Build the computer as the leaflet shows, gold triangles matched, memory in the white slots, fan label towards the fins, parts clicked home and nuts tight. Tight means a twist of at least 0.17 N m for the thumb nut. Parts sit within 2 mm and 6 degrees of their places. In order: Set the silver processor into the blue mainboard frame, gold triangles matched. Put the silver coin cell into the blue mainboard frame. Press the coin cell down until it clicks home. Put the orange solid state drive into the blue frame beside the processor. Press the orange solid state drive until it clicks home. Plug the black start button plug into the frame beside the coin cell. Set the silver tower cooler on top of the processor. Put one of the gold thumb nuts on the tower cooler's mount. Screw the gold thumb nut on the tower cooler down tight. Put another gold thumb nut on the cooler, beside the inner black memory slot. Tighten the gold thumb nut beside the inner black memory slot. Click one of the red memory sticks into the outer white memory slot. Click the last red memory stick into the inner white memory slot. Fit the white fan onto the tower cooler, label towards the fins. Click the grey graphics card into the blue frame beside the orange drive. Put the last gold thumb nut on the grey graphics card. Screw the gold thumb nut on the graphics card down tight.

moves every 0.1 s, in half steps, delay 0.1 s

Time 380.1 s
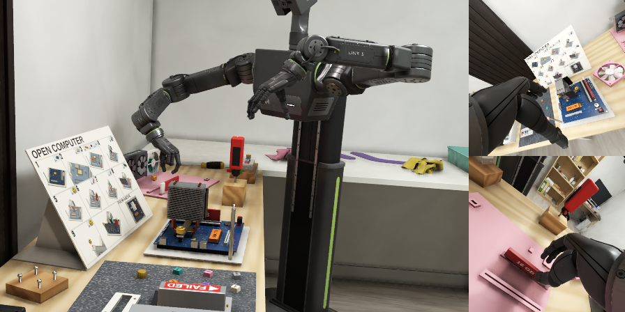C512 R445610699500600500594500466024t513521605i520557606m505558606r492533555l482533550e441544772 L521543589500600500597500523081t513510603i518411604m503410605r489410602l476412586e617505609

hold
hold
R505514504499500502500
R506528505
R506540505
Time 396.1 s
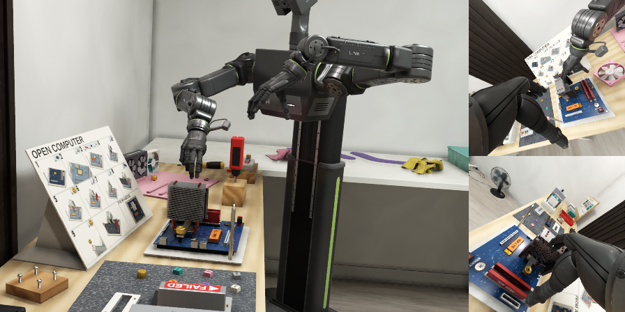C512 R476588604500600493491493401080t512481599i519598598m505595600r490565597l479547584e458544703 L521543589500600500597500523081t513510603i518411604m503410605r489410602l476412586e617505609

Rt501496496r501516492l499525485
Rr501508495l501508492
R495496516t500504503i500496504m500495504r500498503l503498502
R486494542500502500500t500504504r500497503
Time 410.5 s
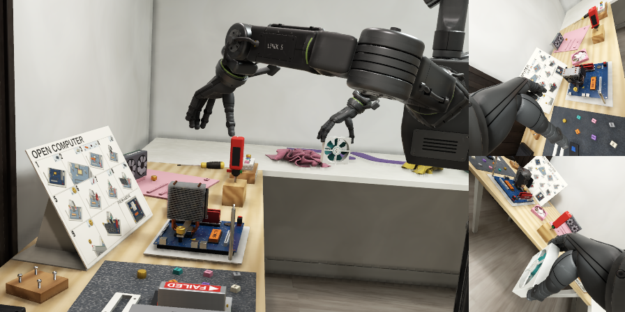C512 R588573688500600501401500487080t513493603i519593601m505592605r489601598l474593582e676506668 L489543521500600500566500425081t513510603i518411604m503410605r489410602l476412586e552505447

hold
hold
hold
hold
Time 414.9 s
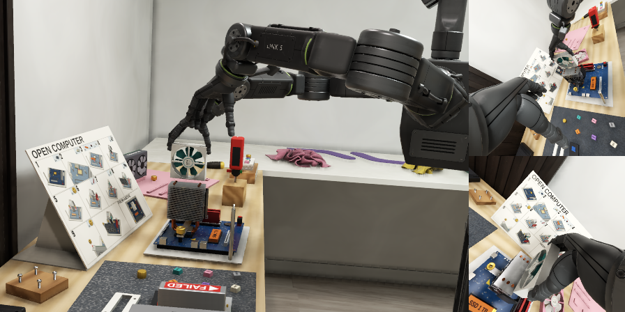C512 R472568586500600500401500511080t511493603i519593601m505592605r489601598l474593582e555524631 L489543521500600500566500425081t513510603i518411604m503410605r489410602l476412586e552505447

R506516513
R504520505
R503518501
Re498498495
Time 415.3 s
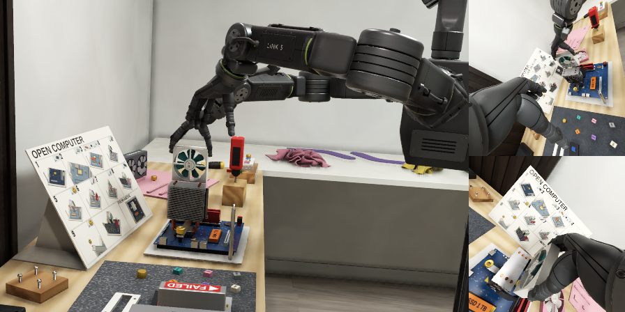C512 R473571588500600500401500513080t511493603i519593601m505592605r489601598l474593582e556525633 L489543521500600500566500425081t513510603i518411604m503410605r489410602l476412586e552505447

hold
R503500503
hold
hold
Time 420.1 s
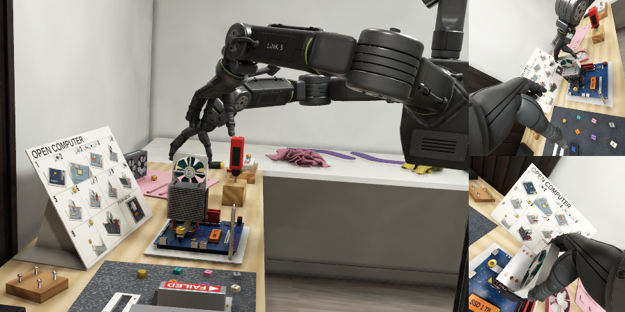C512 R473576588500600497401500513080t511493603i519593601m505592605r489601598l474593582e557528633 L489543521500600500566500425081t513510603i518411604m503410605r489410602l476412586e552505447

R503510501
R503510501
hold
hold
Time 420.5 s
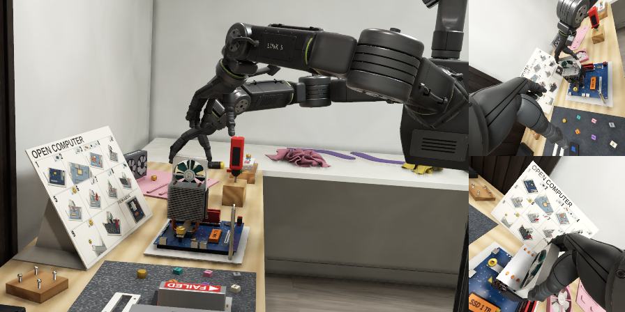C512 R473578588500600497401500513080t511493603i519593601m505592605r489601598l474593582e557529633 L489543521500600500566500425081t513510603i518411604m503410605r489410602l476412586e552505447

hold
hold
hold
R503506503
R503514503
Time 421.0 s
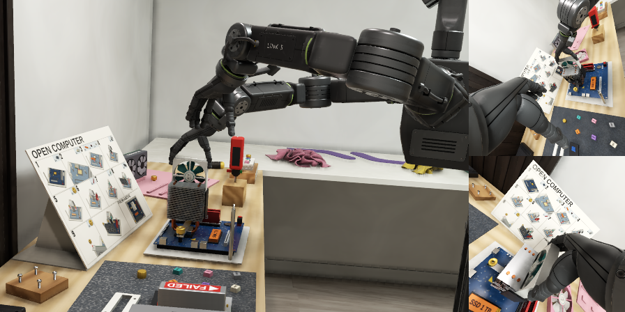C512 R473578588500600497401500513080t511493603i520593601m505592605r489601598l474593582e557529633 L489543521500600500566500425081t513510603i518411604m503410605r489410602l476412586e552505447

R503526503
R503532503
R503538503
R503540503501500502500
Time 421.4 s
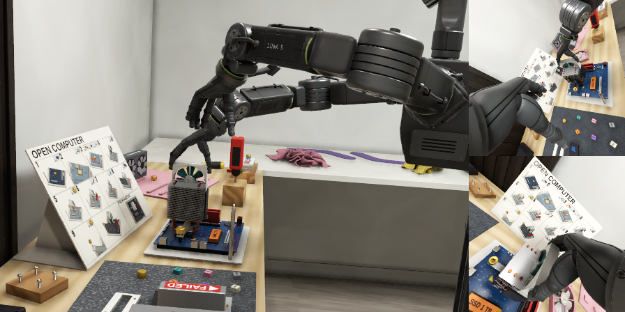C512 R473582588499600497401500513080t511493603i520593601m505592605r489601598l474593582e557531633 L489543521500600500566500425081t513510603i518411604m503410605r489410602l476412586e552505447

R503540503
R503536503e498514490
R503532503
R503524503
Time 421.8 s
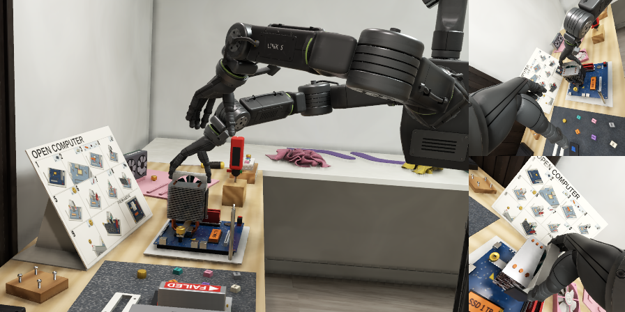C512 R473589588499600497401499513080t511493603i519593601m505592605r489601598l474593582e557534632 L489543521500600500566500425081t513510603i518411604m503410605r489410602l476412586e552505447

R503516503
hold
hold
hold
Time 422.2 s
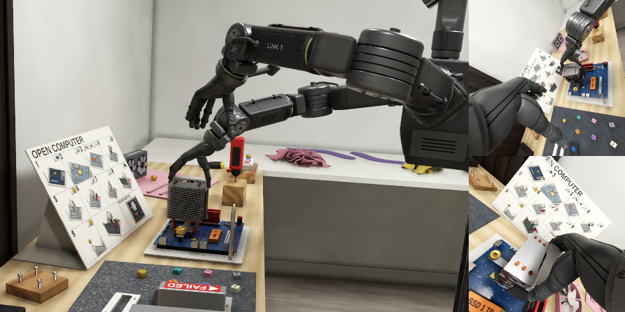C512 R473592589499600497401500513080t511493603i520593601m505592605r489601598l474593582e557535632 L489543521500600500566500425081t513510603i518411604m503410605r489410602l476412586e552505447

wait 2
R504498500500502500500
R504500500
R504506500
R504510500501500502500
R504512500
R503510501
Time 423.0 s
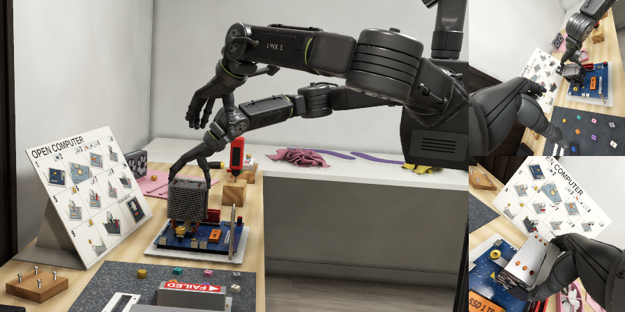C512 R473592588499600497401500513080t511493603i520593601m505592605r489601598l474593582e557536631 L489543521500600500566500425081t513510603i518411604m503410605r489410602l476412586e552505447

hold
R503498501
hold
hold
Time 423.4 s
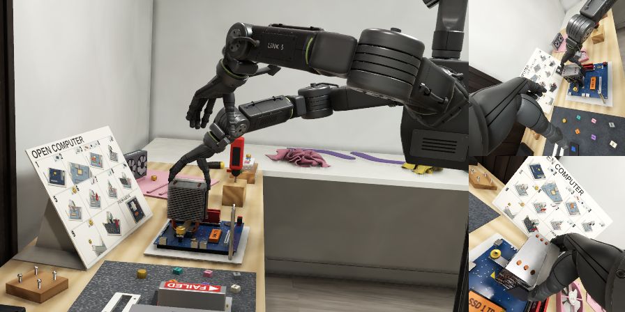C512 R473593588499600497401500513080t511493603i520593601m505592605r489601598l474593582e557536631 L489543521500600500566500425081t513510603i518411604m503410605r489410602l476412586e552505447

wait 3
Rt501534500i498475505m500481501
R505498502t500512502i499492503m500493501l500501500
Rt500499500i500501500m500501500
Rt500499500m500501499r500502499l500501499
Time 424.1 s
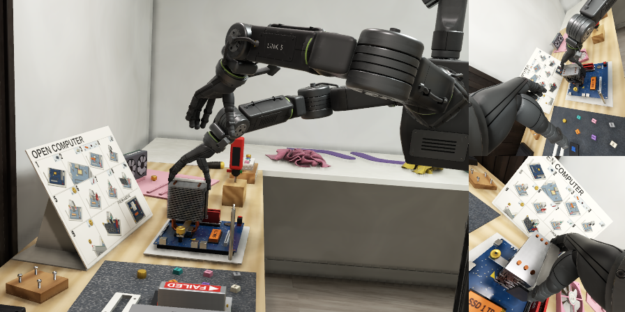C512 R473593588499600498401500513080t511492603i520595601m505593604r489601598l474594582e557536631 L489543521500600500566500425081t513510603i518411604m503410605r489410602l476412586e552505447

Rt500499500i500500499m500502499r500503498l500502498
Rt500499500i500500499m500502498r500503497l500503498
R504498500500500500500t501496499i499504497m500505497r500504496l500505496
Rt501489494i498510493m499507494r501502497l501504497
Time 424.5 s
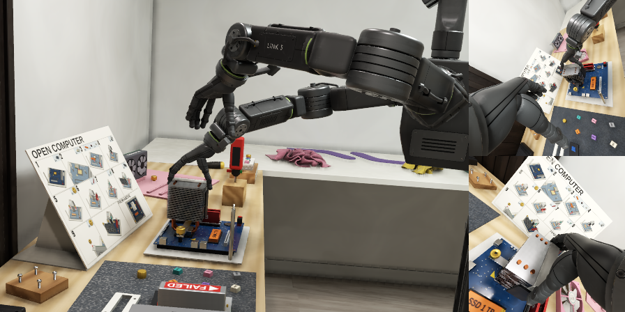C512 R473593589499600498401499513080t511489603i520597599m505596603r489604596l474596580e558536631 L489543521500600500566500425081t513510603i518411604m503410605r489410602l476412586e552505447

Rt502490495m499505496r501498500l502500500
Rt501495497i499504497m499501499r501494503l502498502
Ri500498502m499497502r500494504l501497502
Ri500496503r500495503l501498502
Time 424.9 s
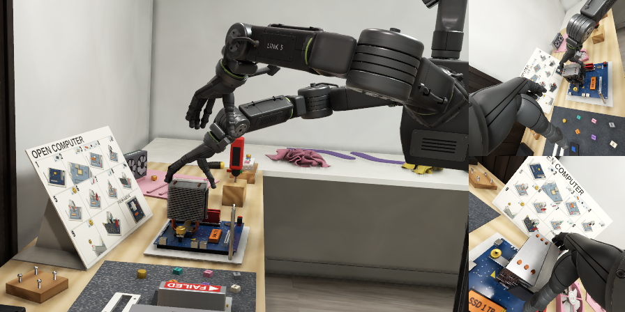C512 R473593588500600498401500513080t513480598i518605593m504601599r489602596l476597579e557536631 L489543521500600500566500425081t513510603i518411604m503410605r489410602l476412586e552505447

Rt500501501i500495504
Rt501501500i500495503
Rt501501500i500495503
Rt500501500
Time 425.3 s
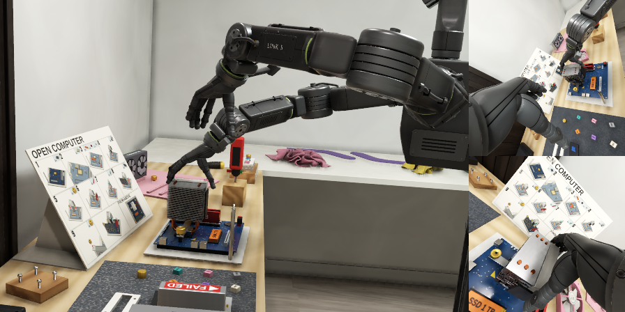C512 R473593588499600498401500513080t513481599i518600598m503598600r489598598l476595580e557536631 L489543521500600500566500425081t513510603i518411604m503410605r489410602l476412586e552505447

hold
Rt499500500
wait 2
R503492501
R503484503
R505470511500502500500
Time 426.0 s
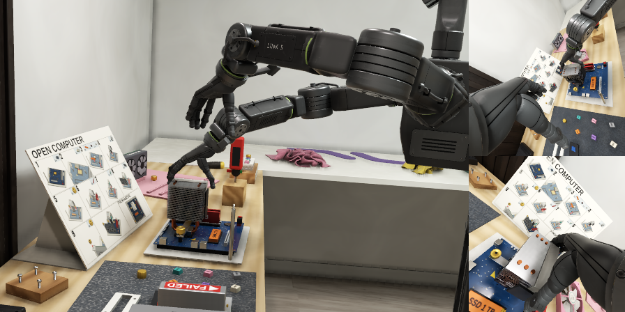C512 R473593588499600498401500513080t512482599i518597599m503598600r489598598l476595580e557536631 L489543521500600500566500425081t513510603i518411604m503410605r489410602l476412586e552505447

R507462525500506500500
R513466558500512500500
R519474590500516500500
R523484615502520499500e530488572
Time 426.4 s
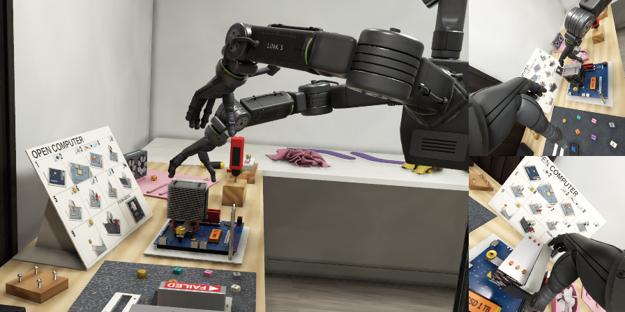C512 R474588591499600498401500516080t512482599i518597599m503598600r489598598l476595580e558534634 L489543521500600500566500425081t513510603i518411604m503410605r489410602l476412586e552505447

R526488626502522499500e536488576
R526492626502522499500e536488569
R526492622502522499500
R522494608500520500500
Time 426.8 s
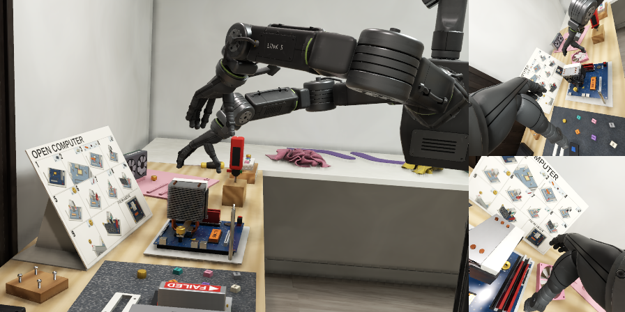C512 R477586610499600498404500526080t512482599i518597599m503598600r489598598l476595580e563532646 L489543521500600500566500425081t513510603i518411604m503410605r489410602l476412586e552505447

R520494592500518500500
R515496561
hold
R506498513
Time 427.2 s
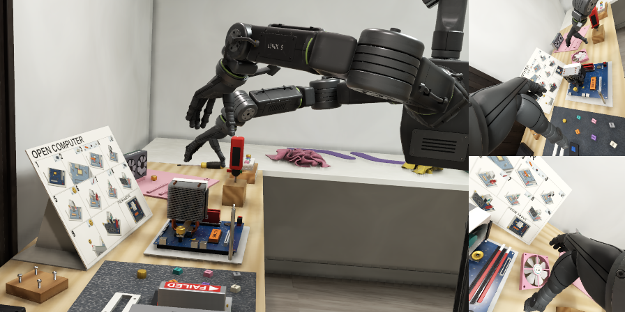C512 R480585625499600499407500536080t512482599i518597599m503598600r489598598l476595580e569532654 L489543521500600500566500425081t513510603i518411604m503410605r489410602l476412586e552505447

hold
hold
hold
Ri500500501
Rt500501501i500498502m500498501r500499500
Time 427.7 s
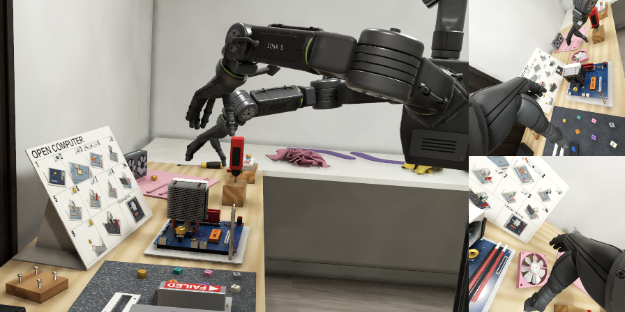C512 R480585627499600499407500537080t512482599i518597599m503598600r489598598l476595580e569531655 L489543521500600500566500425081t513510603i518411604m503410605r489410602l476412586e552505447

Rt500504503i500495504m500496503r500497501l500499501
Rt500507504i500493504m500494504r500495503l500496503
Ri500493503m500493503r500493504l500494504
Rm500495502l500494504
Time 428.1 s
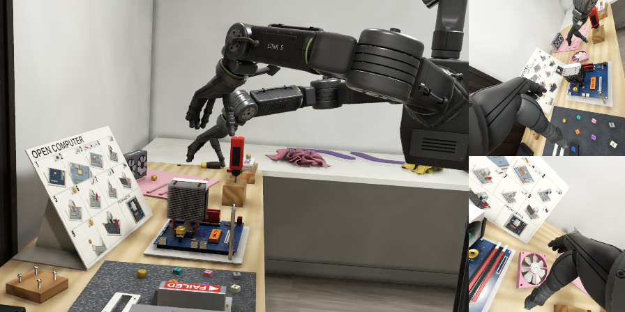C512 R480585627499600499407500537080t512486602i518592603m504593604r489595600l476593582e569531655 L489543521500600500566500425081t513510603i518411604m503410605r489410602l476412586e552505447

Ri500498501
Rl500497502
hold
hold
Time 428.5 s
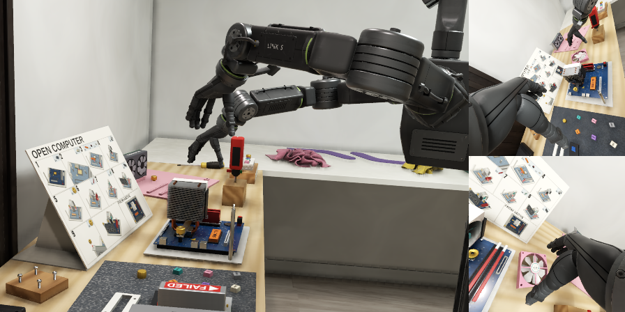C512 R480585627499600499407500537080t512489603i518589604m504590605r490590602l476587586e569531655 L489543521500600500566500425081t513510603i518411604m503410605r489410602l476412586e552505447

Rl500501500
Rl500501500 B501498501
B506494503
B512487506
B519479510
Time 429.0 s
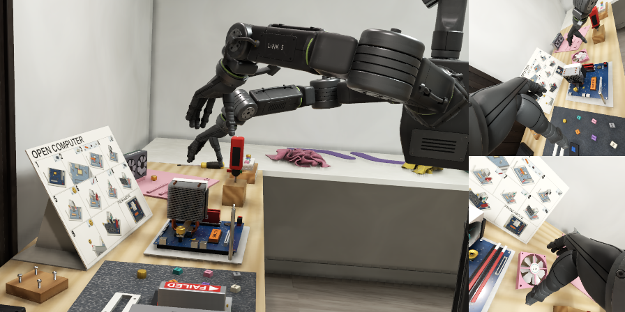C512 R479585627499600499407499536080t512489603i518589604m504590605r490590602l476587586e568532656 L489543522500600501567501426081t513510603i518411604m503410605r489410602l476412586e552505447

B524471514
B530465517
B535460519
B540456521
